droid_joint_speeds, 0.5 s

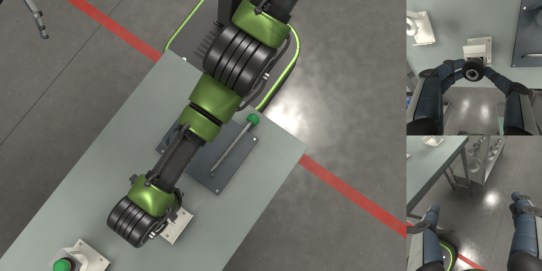R joints 37 8 79 58 -107 12, 547 -338 141, 70 36 -61, 47 -88 2, 126, tips 0 -75 146, 12 74 147, -12 74 147. L joints 1 53 25 -6 -110 -13, 695 241 174, 13 -4 -99, -97 19 -14, 31, tips 0 24 144, 12 -23 146, -12 -24 146. Torso joints 812. Base. Camera 690 358 1309, -17 -12 -98, -59 81 0

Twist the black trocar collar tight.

[0.00, 0.00, 0.00, 0.00, 0.00, 0.00, 0.00, 0.000, 0.000, 0.000, 0.000, 0.000, 0.000, 0.000, 0.000, 0.000, -0.07, -0.38, 0.73, -0.66, 0.49, -1.99, 0.87, 0.000, 0.000, 0.000, 0.000, 0.000, 0.000, 0.000, -0.003, 0.001, 0.000, 0.000, 0.000, 0.000]
